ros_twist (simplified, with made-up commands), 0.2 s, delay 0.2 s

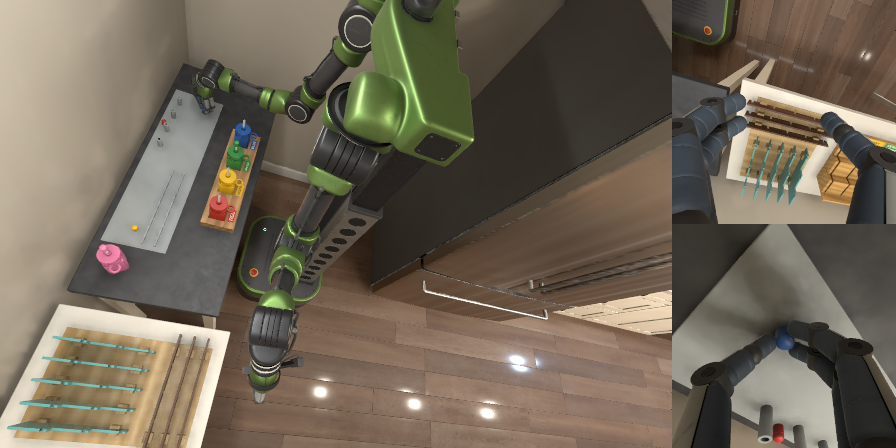R 545 -332 868, -5 4 -100, -82 57 6, 10, tips 0 -15 146, 12 12 147, -12 11 147. L 117 631 1151, 0 0 -100, -22 97 0, 70, tips 0 44 146, 12 -43 147, -12 -43 147. Base. Camera 213 655 2012, -24 -46 -85, -94 -13 33

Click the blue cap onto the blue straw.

right_twist: {linear: {x: 0.000, y: 0.000, z: -0.002}, angular: {x: 0.00, y: 0.00, z: 0.00}}
right_gripper: {position: 0.000}
right_thumb: {thumb_x: 0.000, thumb_y: -0.009, thumb_z: 0.002}
right_index: {index_x: 0.000, index_y: 0.000, index_z: 0.000}
right_middle: {middle_x: 0.000, middle_y: 0.000, middle_z: 0.000}
left_twist: {linear: {x: 0.000, y: 0.000, z: 0.000}, angular: {x: 0.00, y: 0.00, z: 0.00}}
left_gripper: {position: 0.070}
left_thumb: {thumb_x: 0.000, thumb_y: 0.000, thumb_z: 0.000}
left_index: {index_x: 0.000, index_y: 0.000, index_z: 0.000}
left_middle: {middle_x: 0.000, middle_y: 0.000, middle_z: 0.000}
cmd_vel: {linear: {x: 0.000, y: 0.000}, angular: {z: 0.00}}
